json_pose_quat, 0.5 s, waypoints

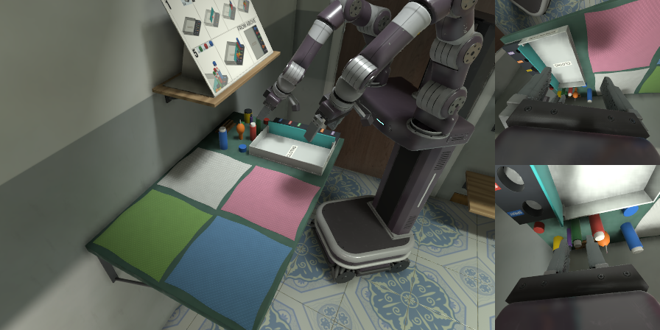R 544 -131 105, 40 -31 -87, 62 78 1, 33. L 441 189 216, 16 -34 -93, 90 45 0, 94. Base. Camera 794 890 704, -13 -76 -64, -98 18 -1
{"right": {"position": [0.544, -0.131, 0.105], "rotation": [0.246, 0.319, 0.912, -0.082], "gripper": 0.033}, "left": {"position": [0.441, 0.189, 0.216], "rotation": [0.161, 0.516, 0.835, -0.102], "gripper": 0.094}, "base": [0.000, 0.000, 0.000]}

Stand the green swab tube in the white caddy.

{"right": {"position": [0.564, -0.148, 0.067], "rotation": [0.247, 0.314, 0.913, -0.086]}, "left": {"position": [0.441, 0.189, 0.215]}}
